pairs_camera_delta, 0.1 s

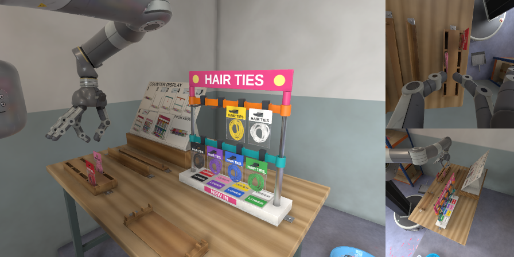R -367 27 787, 1 99 10, -69 8 -72, 12, tips 0 -18 176, 30 125 157, 0 17 178, -30 125 157. Base. Camera 375, -1 -97 -25

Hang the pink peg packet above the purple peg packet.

position x=+1 y=+25 z=+7 rotation rx=-0.4 ry=-0.3 rz=+1.0 grip=+1 thumb thumb_x=+0 thumb_y=-1 thumb_z=+0 index index_x=+0 index_y=-1 index_z=+0 middle middle_x=+0 middle_y=+0 middle_z=+0 ring ring_x=+0 ring_y=-1 ring_z=+1 | base forward=+0 left=+0 turn_left=+0.0
